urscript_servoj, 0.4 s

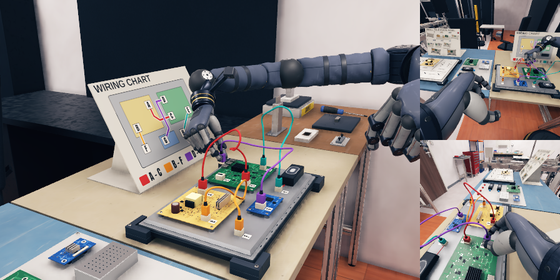R joints 83 21 -81 50 126 -66 -19, 642 -34 106, -43 39 -81, 66 75 2, 0, tips 18 36 124, 17 57 125, 7 45 62, -10 43 56, -22 42 51. L joints 107 86 -85 90 126 -75 7, 476 406 273, -12 -57 -81, -98 21 -1, 37, tips 15 -11 124, 15 -83 126, 7 -44 74, -10 -41 66, -22 -40 59. Torso joints 634. Camera 774 829 425, -12 -94 -31, -99 13 0
servoj([1.4522, 0.3699, -1.4216, 0.8708, 2.2071, -1.1562, -0.3241]) # right
rq_move(255) # right
set_thumb([0.018, 0.036, 0.124]) # right
set_index([0.017, 0.057, 0.125]) # right
set_middle([0.007, 0.045, 0.062]) # right
set_ring([-0.010, 0.043, 0.056]) # right
set_little([-0.022, 0.042, 0.051]) # right
servoj([1.8683, 1.4990, -1.4789, 1.5687, 2.1923, -1.3127, 0.1168]) # left
rq_move(157) # left
set_thumb([0.015, -0.011, 0.124]) # left
set_index([0.015, -0.083, 0.126]) # left
set_middle([0.007, -0.044, 0.074]) # left
set_ring([-0.010, -0.041, 0.066]) # left
set_little([-0.022, -0.040, 0.059]) # left
set_torso([0.634])

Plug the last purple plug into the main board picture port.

servoj([1.4114, 0.3393, -1.4015, 0.8051, 2.2098, -1.1694, -0.3893]) # right
set_thumb([0.019, 0.059, 0.114]) # right
set_index([0.020, 0.034, 0.115]) # right
set_little([-0.021, 0.041, 0.051]) # right
servoj([1.8675, 1.4980, -1.4795, 1.5662, 2.1936, -1.3129, 0.1149]) # left
set_index([0.015, -0.082, 0.126]) # left
set_middle([0.007, -0.044, 0.073]) # left
set_little([-0.021, -0.040, 0.059]) # left
